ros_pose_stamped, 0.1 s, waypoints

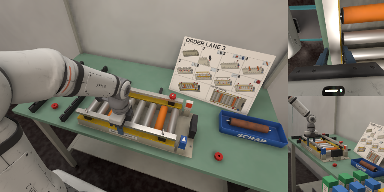R 387 -23 57, 0 0 -100, 100 6 0, 42. Base. Camera 68 -235 616, 66 25 -71, 36 -93 1
pose: {position: {x: 0.3873, y: -0.0229, z: 0.0566}, orientation: {x: 0.685, y: 0.728, z: -0.002, w: 0.001}}
gripper: {position: 0.0419}
base: {forward: 0.0000, left: 0.0000, turn_left: 0.000}

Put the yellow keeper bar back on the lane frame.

pose: {position: {x: 0.3872, y: -0.0229, z: 0.0566}, orientation: {x: 0.689, y: 0.725, z: -0.002, w: 0.001}}
gripper: {position: 0.0461}
base: {forward: -0.0002, left: -0.0001, turn_left: -0.001}
